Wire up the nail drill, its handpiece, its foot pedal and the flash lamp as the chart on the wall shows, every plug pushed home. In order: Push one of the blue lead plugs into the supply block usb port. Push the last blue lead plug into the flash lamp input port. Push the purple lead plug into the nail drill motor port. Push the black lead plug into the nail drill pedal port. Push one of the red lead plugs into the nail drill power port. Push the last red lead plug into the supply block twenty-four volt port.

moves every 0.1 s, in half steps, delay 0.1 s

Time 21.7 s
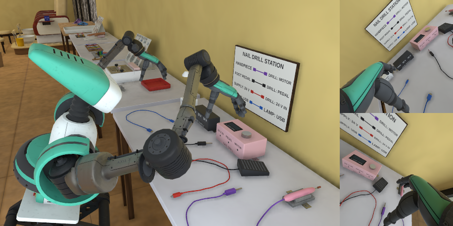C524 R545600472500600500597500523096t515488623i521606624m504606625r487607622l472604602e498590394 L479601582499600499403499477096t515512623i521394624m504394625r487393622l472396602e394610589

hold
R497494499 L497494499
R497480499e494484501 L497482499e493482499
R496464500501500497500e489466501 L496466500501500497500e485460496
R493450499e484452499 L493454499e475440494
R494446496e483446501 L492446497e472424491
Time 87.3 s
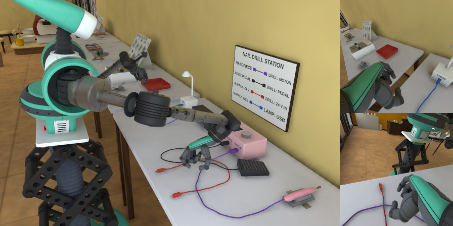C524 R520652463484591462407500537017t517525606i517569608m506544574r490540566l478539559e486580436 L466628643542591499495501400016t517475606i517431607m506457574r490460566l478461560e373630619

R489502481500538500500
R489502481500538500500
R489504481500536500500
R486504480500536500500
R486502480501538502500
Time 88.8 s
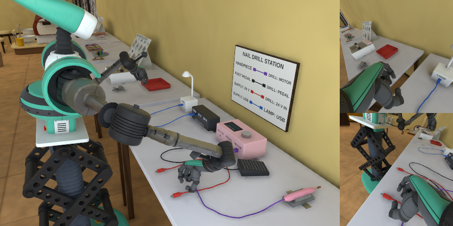C524 R510662452462591482457500590017t517525606i517569608m506544574r490540566l478539559e473582418 L466628643542591499495501400016t517475606i517431607m506457574r490460566l478461560e373630619

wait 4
R501498502
hold
hold
hold
R489508496500504500500
R480518494500508500500
R479522492500508500500
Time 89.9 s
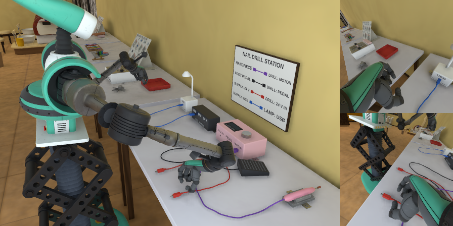C524 R509663452462591482458500591017t517525606i517569608m506544574r490540566l479539559e471582417 L466628643542591499495501400016t517475606i517431607m506457574r490460566l478461560e373630619

R481522493500506500500
R485522496
R489522496
R491520495
R494516496
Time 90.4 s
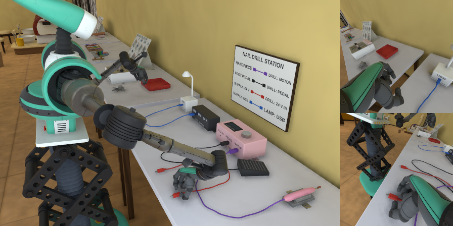C524 R505669450461591484462500592017t517525606i517569608m506544574r490540566l478539559e470583416 L466628643542591499495501400016t517475606i517431607m506457574r490460566l478461560e373630619

R497510499
hold
hold
R499498498t500505500i500495500
R499496498
hold
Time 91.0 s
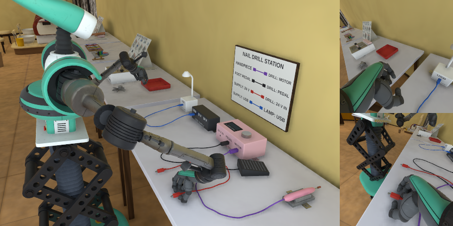C524 R504671450461591484462500592011t517528606i517565608m506543574r490540566l478539559e470584416 L466628643542591499495501400016t517475606i517431607m506457574r490460566l478461560e373630619

Rt500502500i500495500
hold
Rt500502500i501495500
Rt500503500i501495500
Rt500503500i500495500
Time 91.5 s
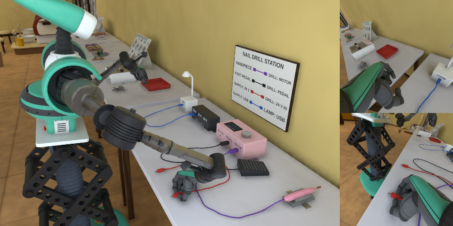C524 R504671450461591484462500592006t517531606i518559608m506543574r490540566l478539559e470584416 L466628643542591499495501400016t517475606i517431607m506457574r490460566l478461560e373630619

Rt500504500i500495500
Rt500499500i500499500
Rt501502499i501497498m500500499r500500499l500500499
R500500500t501504497i501495496m500500497r500500497l501500497
R500496500t501508496i501493495
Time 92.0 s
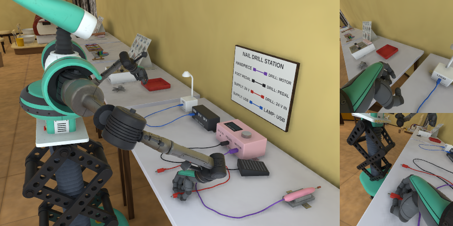C524 R504670450461591484462500592002t518533606i519556608m506544573r490540565l479539558e470584416 L466628643542591499495501400016t517475606i517431607m506457574r490460566l478461560e373630619

R500480500t501512493i502488492m500500497r500500497l501501497
R500462500500502500500t502517491i504483489m500500497r500500497l501500498
R500442504500508500500t501517490i503483488m500500497r500500497l500500498
R502434510502514499500t502518490i502481488m500500497r500500497l500500498
R503454516504524500500m500500497r500500497l500500498
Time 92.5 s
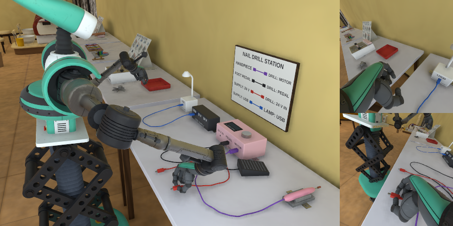C524 R505659451461591486467500594001t517534606i519557608m506544568r490540560l479539554e465580412 L466628643542591499495501400016t517475606i517431607m506457574r490460566l478461560e373630619

R503482521504532500500i504481487m500500497l500501498
R506494522504536500500m500500497r500501498l500501498
R507496523504538500500
R506496522504538500500
R504496522505536497500m500501499r499501499l500501499
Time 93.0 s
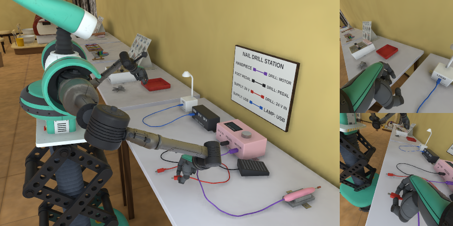C524 R506656458459591503500496600001t517534607i519556609m507544564r491541558l479540552e459578407 L466628643542591499495501400016t517475606i517431607m506457574r490460566l478461560e373630619

R504496522505536497500
R504496522505538497500
R504496522505538497500i504481486m500501499r500501499
R504494522505536497500
R504494522505536497500
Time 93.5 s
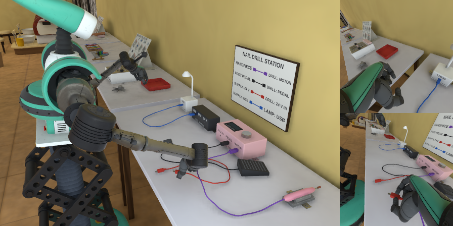C524 R507655465465591521534492594002t517534607i519556609m506545563r490542556l478541551e451576403 L466628643542591499495501400016t517475606i517431607m506457574r490460566l478461560e373630619

R504496522508536498500e465496488
R502496523508536498500e465500488 Le503506501
R502496523505538497500
R504494522505538497500
R501496522505536497500
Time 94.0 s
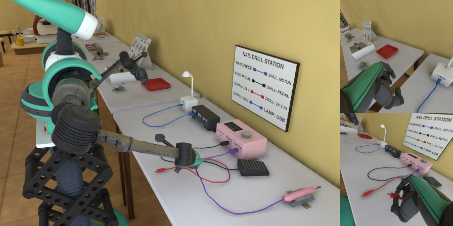C524 R509654473478590537566486574002t517534607i519556609m506545562r490542556l478541551e442575400 L466627643542591499495501400016t517475606i517431607m506457574r490460566l478461560e373631619

R502496523507536497500
R502496523507536497500
R503496525507536497500
R503498525505536497500
R504498522504530498500
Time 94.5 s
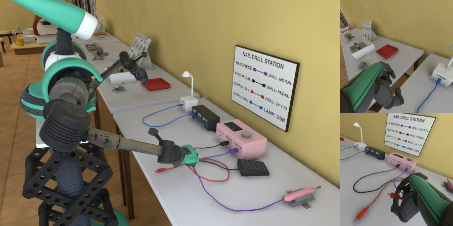C524 R510653480494588547586481546002t517534607i519556609m506545562r490542556l478541551e439572399 L466628643542591499495501400016t517475606i517431607m506457574r490460566l478461560e373631619

R505498520503524496500
R504498518504520498500
R506496522504522498500
R509498529504530498500
R507502534504534500500
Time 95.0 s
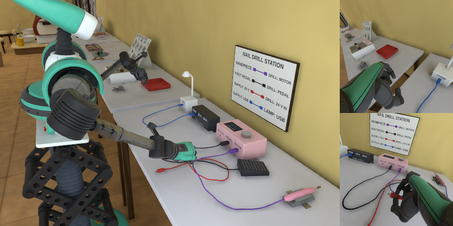C524 R513653485506586550594478527002t517534606i519556609m506545562r490542556l478541551e446566402 L466628643542591499495501400016t517475606i517431607m506457574r490460566l478461560e373631619

R510502535503536501500
R513500536503538501500
R514502535504538503500
R516502539504538503500
R518502542502538504500
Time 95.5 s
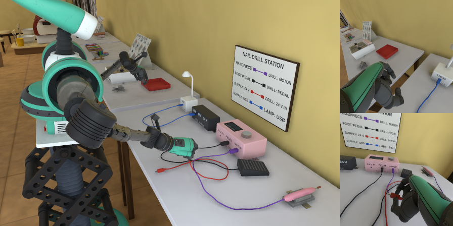C524 R517653495522585548598480492002t517534607i519556609m506545562r490542556l478541551e454578404 L466628643542591499495501400016t517475606i517431607m506457574r490460566l478461560e373631619

R519502544503536505500
R523502544503536505500
R524502546503538505500
R525502548501538506500
R525502548501536506500e540576576
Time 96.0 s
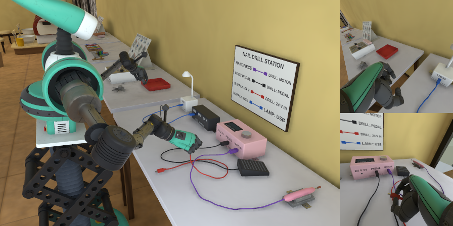C524 R524654507532585541590486458002t517534606i519556609m506545562r490542556l478541551e464602417 L466628643542591499495501400016t517475606i517431607m506457574r490460566l478461560e373631619

R527504549501536506500e539566583
R528504551502538508500
R527504552502538508500
R527502549502536508500
R527504549502536508500
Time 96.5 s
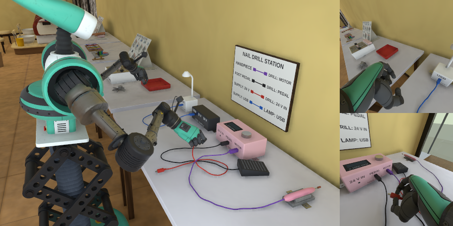C524 R532655522538588529568494427002t517534606i519556609m506545562r490542556l478541551e473617442 L466628643542591499495501400016t517475606i517431607m506457574r490460566l478461560e373631619

R528504551502536508500
R528502551502536508500
R529506548501536506500
R531514547501534506500e513494598
R530522539501524506500
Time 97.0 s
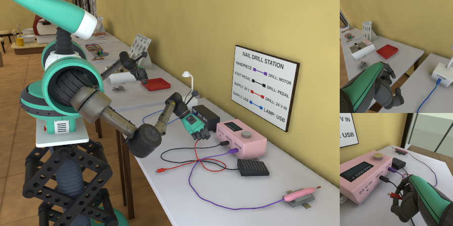C524 R540658534539590518544499410002t517534606i519556609m506545562r490542556l478541551e478621470 L466628643542591499496501400016t517475606i517431607m506457574r490460566l478461560e373631619

R527532525501512502500
R523532511
R516518506
R510504502
hold
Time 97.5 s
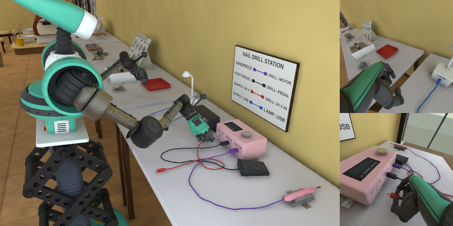C524 R545663538539591516539500408002t517534606i519556609m506545562r490542556l478541551e478620478 L466628643542591499495501400016t517475606i517431607m506457574r490460566l478461560e373631619

hold
hold
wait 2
R518498509490506498500i504481485r500501499
R534496520482512495500
R532496520485510496500
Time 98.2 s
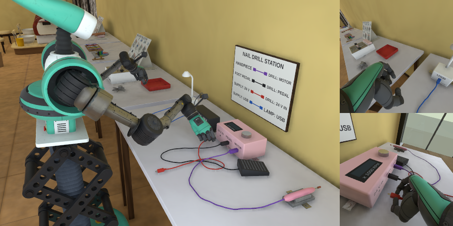C524 R549663539541591509535493406002t517534607i519556609m506545562r490543556l478541551e478617486 L466627642542591499495501400016t517475606i517431607m506457574r490460566l478461560e373631619

R523498511
R516498506500504500500
R511496504502506499500
R506498504
R505498502500504500500
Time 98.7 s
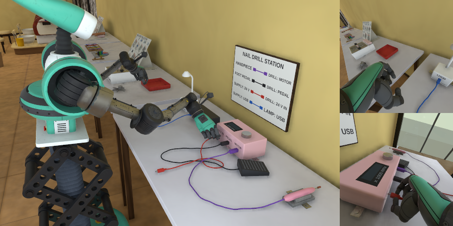C524 R553663541542591504530491405002t517534606i519556609m506545562r490543556l478541551e478614493 L466628643542591499495501400016t517475606i517431607m506457574r490460566l478461560e373631619

hold
hold
hold
hold
hold
R508500503500506500500
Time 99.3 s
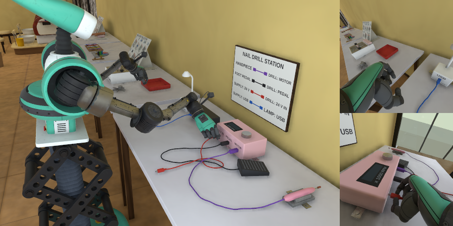C524 R553663541542591504529491405002t517534606i519556609m506545562r490543556l478541551e478613494 L466628643542591499495501400016t517475606i517431607m506457574r490460566l478461560e373631619

R512500503500510500500
R513498505499510498500
R516498506499508498500
R518498505
R518498505
